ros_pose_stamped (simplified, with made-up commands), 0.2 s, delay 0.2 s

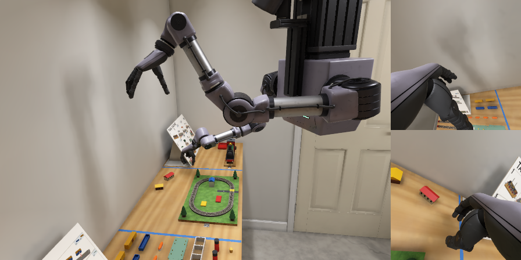R 400 -601 937, -1 0 -100, 72 -69 -1, 44, tips 14 17 124, 23 76 125, 5 77 126, -11 40 66, -27 37 60. L 622 -33 1484, 0 0 -100, -100 0 0, 96, tips 15 12 123, 26 -105 124, 5 -106 125, -16 -106 122, -40 -102 103. Base. Camera 658 801 1606, -21 -93 -30, -97 23 -5
right_pose: {position: {x: 0.4003, y: -0.6015, z: 0.9370}, orientation: {x: -0.920, y: -0.392, z: 0.005, w: 0.002}}
right_gripper: {position: 0.0444}
right_thumb: {thumb_x: 0.0144, thumb_y: 0.0170, thumb_z: 0.1243}
right_index: {index_x: 0.0231, index_y: 0.0762, index_z: 0.1253}
right_middle: {middle_x: 0.0050, middle_y: 0.0766, middle_z: 0.1256}
right_ring: {ring_x: -0.0113, ring_y: 0.0402, ring_z: 0.0657}
right_little: {little_x: -0.0270, little_y: 0.0372, little_z: 0.0595}
left_pose: {position: {x: 0.6224, y: -0.0332, z: 1.4838}, orientation: {x: -0.707, y: 0.707, z: -0.001, w: 0.000}}
left_gripper: {position: 0.0960}
left_thumb: {thumb_x: 0.0150, thumb_y: 0.0120, thumb_z: 0.1231}
left_index: {index_x: 0.0259, index_y: -0.1054, index_z: 0.1244}
left_middle: {middle_x: 0.0050, middle_y: -0.1062, middle_z: 0.1253}
left_ring: {ring_x: -0.0161, ring_y: -0.1063, ring_z: 0.1217}
left_little: {little_x: -0.0397, little_y: -0.1020, little_z: 0.1032}
base: {forward: 0.0000, left: 0.0000, turn_left: 0.000}

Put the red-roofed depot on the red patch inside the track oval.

right_pose: {position: {x: 0.4016, y: -0.6008, z: 0.9371}, orientation: {x: -0.920, y: -0.392, z: 0.005, w: 0.002}}
right_gripper: {position: 0.0448}
right_thumb: {thumb_x: 0.0145, thumb_y: 0.0166, thumb_z: 0.1243}
right_index: {index_x: 0.0233, index_y: 0.0763, index_z: 0.1253}
right_middle: {middle_x: 0.0050, middle_y: 0.0767, middle_z: 0.1256}
right_ring: {ring_x: -0.0115, ring_y: 0.0398, ring_z: 0.0651}
right_little: {little_x: -0.0270, little_y: 0.0372, little_z: 0.0596}
left_pose: {position: {x: 0.6231, y: -0.0327, z: 1.4845}, orientation: {x: -0.707, y: 0.707, z: -0.001, w: 0.001}}
base: {forward: 0.0880, left: 0.0584, turn_left: 0.000}
